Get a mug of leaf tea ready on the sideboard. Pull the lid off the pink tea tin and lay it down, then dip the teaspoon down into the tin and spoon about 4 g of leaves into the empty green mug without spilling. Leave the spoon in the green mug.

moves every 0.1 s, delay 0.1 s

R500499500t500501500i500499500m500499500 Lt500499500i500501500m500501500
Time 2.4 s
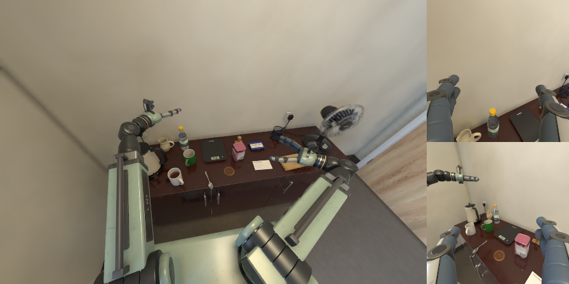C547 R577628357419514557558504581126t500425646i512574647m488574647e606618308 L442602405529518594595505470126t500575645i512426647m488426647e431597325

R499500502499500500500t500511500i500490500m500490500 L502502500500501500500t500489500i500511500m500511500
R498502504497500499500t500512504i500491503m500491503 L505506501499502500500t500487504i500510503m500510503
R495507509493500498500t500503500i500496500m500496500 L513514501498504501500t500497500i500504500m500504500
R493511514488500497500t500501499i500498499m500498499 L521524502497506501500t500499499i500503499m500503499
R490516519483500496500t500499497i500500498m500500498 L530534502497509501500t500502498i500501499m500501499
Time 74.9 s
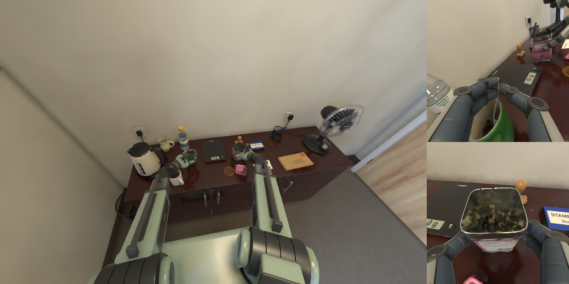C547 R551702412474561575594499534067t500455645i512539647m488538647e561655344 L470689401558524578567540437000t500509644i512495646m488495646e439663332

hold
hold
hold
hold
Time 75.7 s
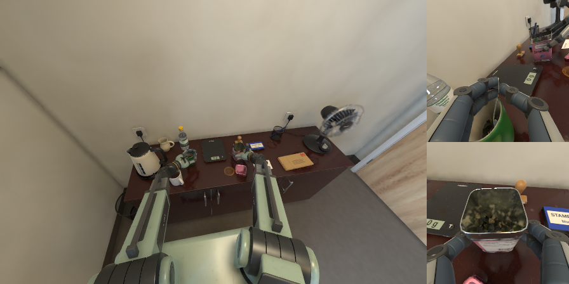C547 R551702412474561575594499534067t500455645i512539647m488538647e561655344 L470689401558524578567540437000t500509644i512495646m488495646e439663332

hold
hold
hold
hold
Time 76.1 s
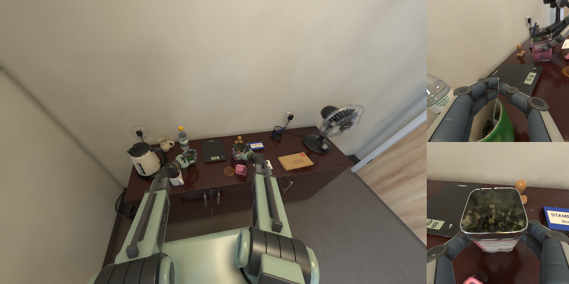C547 R551702412474561575594499534067t500455645i512539647m488538647e561655344 L470689401558524578567540437000t500509644i512495646m488495646e439663332

hold
hold
hold
hold
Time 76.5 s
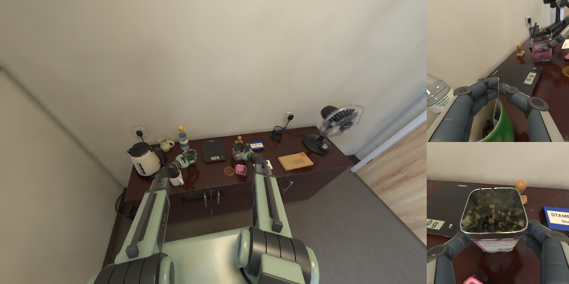C547 R551702412474561575594499534067t500455645i512539647m488538647e561655344 L470689401558524578567540437000t500509644i512495646m488495646e439663332

hold
hold
hold
hold
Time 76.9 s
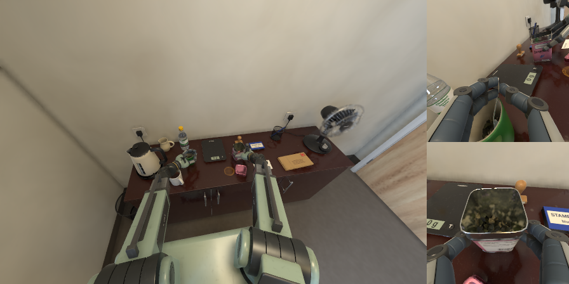C547 R551702412474561575594499534067t500455645i512539647m488538647e561655344 L470689401558524578567540437000t500509644i512495646m488495646e439663332

hold
R500500500t500526496i500480496m500480496 Lt500482491i500517491m500518491
Rt500511499i500491499m500491499 Lt500492497i500507497m500508497
Rt500499500i500501500m500501500 Lt500501500i500499500m500499500
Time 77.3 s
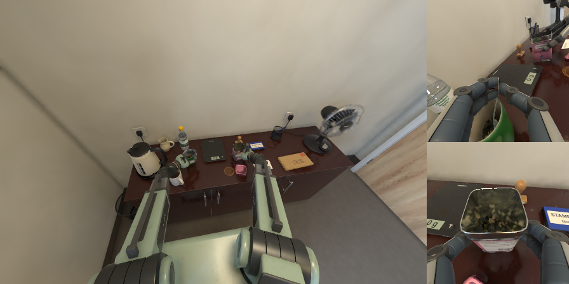C547 R551702412474561575594499534067t500454645i512539647m488538647e561655344 L470689401558524578567540437000t500509644i512495646m488495646e439663332

Rt500497500i500503500m500503500 Lt500503500i500497500m500497500
Rt500496500i500505500m500505500 Lt500504500i500495500m500496500
Rt500487500i500516500m500517500 Lt500515500i500483500m500484500
Rt500484500i500519500m500520500 Lm500483499
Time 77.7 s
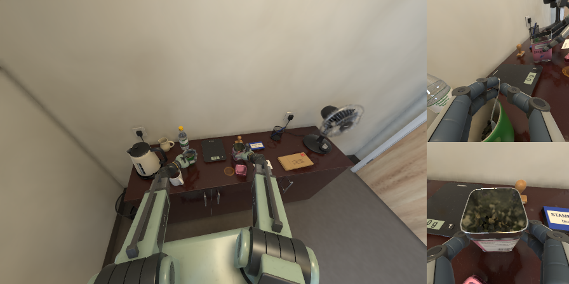C547 R551702412474561575594499534075t500451645i512543647m488542647e561655344 L470689401558524578567540437005t500513645i512491646m488491647e439663332

R500499500t500490500i500515500m500515500 L500499500t500509500i500488500m500488499
Lm500495500
Li500499500
hold
